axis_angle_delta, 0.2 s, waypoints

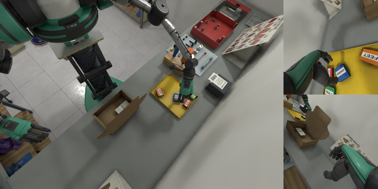R 358 -365 1022, 21 16 -96, 79 56 27, 53, tips 15 13 124, 21 81 125, 4 81 125, -12 81 122, -27 83 110. L 591 358 903, 11 10 -99, -67 74 0, 57, tips 15 -10 125, 24 -83 126, 6 -83 125, -10 -40 66, -21 -39 59. Base. Camera 674 -67 1673, -28 27 -92, 59 81 6

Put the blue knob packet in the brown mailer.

right position: -0.1 -0.1 0.1; rotation: -0.22 -0.60 0.77 0.2; gripper: 5.4; thumb: 0.0 0.0 0.0; index: 0.0 0.0 0.0; middle: 0.0 0.0 0.0; ring: 0.0 0.0 0.0; little: 0.0 0.0 0.0
left position: 0.0 0.0 -1.0; rotation: 0.22 -0.30 0.93 1.1; gripper: 6.9; thumb: 0.0 0.6 0.0; index: 0.0 -0.7 0.0; middle: 0.0 -0.7 0.0; ring: 0.0 -0.1 -0.1; little: 0.0 0.0 -0.1
base: 0.0 -0.1 0.0
